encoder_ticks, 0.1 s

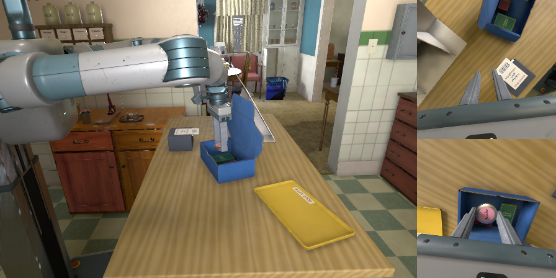R joints 97 20 -108 92 94 -73 65, 643 -62 115, 5 1 -100, -10 100 0, 53. L joints 96 51 -91 103 95 -77 -3, 639 258 207, 14 -21 -97, -82 -58 0, 30. Torso joints 752. Base. Camera 408 -941 523, 19 90 -39, 97 -22 -3
3156,2280,825,3095,3113,1213,2786,53,3135,2634,1010,3219,3128,1168,2011,30,752,0,0,2048

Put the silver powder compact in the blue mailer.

3110,2267,811,3053,3082,1241,2767,50,3133,2634,1009,3218,3126,1171,2011,30,754,0,0,2048
